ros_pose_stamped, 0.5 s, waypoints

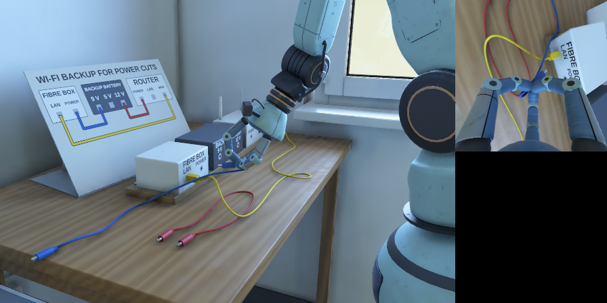R 347 -73 857, 46 33 -83, 69 -72 9, 0, tips 0 -6 133, 6 4 129, -7 8 134. Base. Camera 3 685 1144, 41 -86 -29, -90 -43 0
pose: {position: {x: 0.3468, y: -0.0730, z: 0.8573}, orientation: {x: -0.880, y: -0.371, z: -0.288, w: 0.067}}
gripper: {position: 0.0003}
thumb: {thumb_x: 0.0000, thumb_y: -0.0065, thumb_z: 0.1331}
index: {index_x: 0.0057, index_y: 0.0044, index_z: 0.1295}
middle: {middle_x: -0.0067, middle_y: 0.0084, middle_z: 0.1340}
base: {forward: 0.0000, left: 0.0000, turn_left: 0.000}

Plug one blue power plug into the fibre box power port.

pose: {position: {x: 0.3741, y: -0.1018, z: 0.8313}, orientation: {x: -0.933, y: -0.214, z: -0.288, w: 0.022}}
gripper: {position: 0.0090}
thumb: {thumb_x: 0.0000, thumb_y: 0.0100, thumb_z: 0.1195}
index: {index_x: -0.0087, index_y: -0.0051, index_z: 0.1153}
middle: {middle_x: 0.0141, middle_y: -0.0082, middle_z: 0.1114}
